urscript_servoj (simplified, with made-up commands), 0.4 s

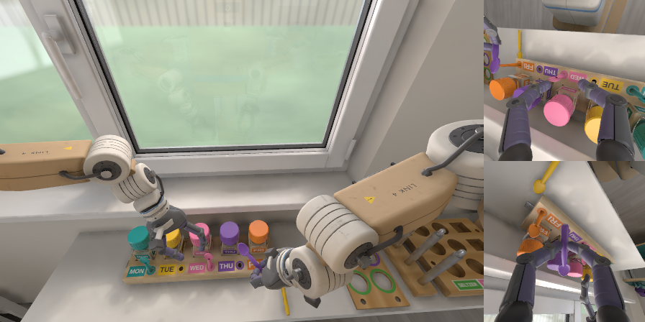R joints 95 6 -111 123 -62 -35 62, 330 -32 146, 36 30 -88, -74 67 -8, 6, tips 0 -11 146, 0 12 146. L joints 91 35 -104 101 -59 14 82, 361 152 149, -13 -39 -91, -28 90 -34, 43, tips 0 30 146, 0 -29 146. Torso joints 531. Base. Camera 107 5 653, 79 4 -61, 5 -100 0
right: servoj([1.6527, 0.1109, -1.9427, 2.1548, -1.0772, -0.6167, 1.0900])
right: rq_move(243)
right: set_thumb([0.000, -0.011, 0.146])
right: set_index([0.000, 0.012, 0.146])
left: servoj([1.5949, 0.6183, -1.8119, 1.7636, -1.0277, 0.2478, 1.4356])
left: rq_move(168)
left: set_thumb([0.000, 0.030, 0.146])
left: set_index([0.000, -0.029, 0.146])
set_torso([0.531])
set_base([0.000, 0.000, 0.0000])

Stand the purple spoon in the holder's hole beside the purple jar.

right: servoj([1.6517, 0.1276, -1.9388, 2.1570, -1.0547, -0.6343, 1.0385])
right: rq_move(255)
right: set_thumb([0.000, -0.005, 0.144])
right: set_index([0.000, 0.004, 0.143])
left: servoj([1.5089, 0.3706, -1.7205, 1.2803, -1.0369, 0.6684, 1.5165])
left: rq_move(167)
left: set_index([0.000, -0.030, 0.146])
set_base([0.000, 0.000, -0.0001])
